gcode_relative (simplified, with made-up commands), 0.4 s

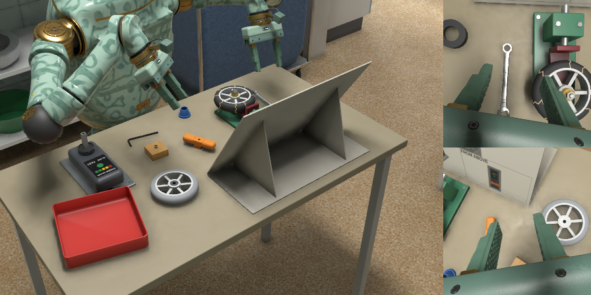R 490 -164 1034, 53 25 -81, 43 -90 0, 40. L 486 217 969, 38 -17 -91, -41 -91 0, 60. Camera 1387 -1023 1799, -53 60 -60, 76 65 -1

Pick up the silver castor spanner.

T2 G91 G1 X16.1 Y7.8 Z-38.3 A2.6 B6.7 C6.7 S59.9
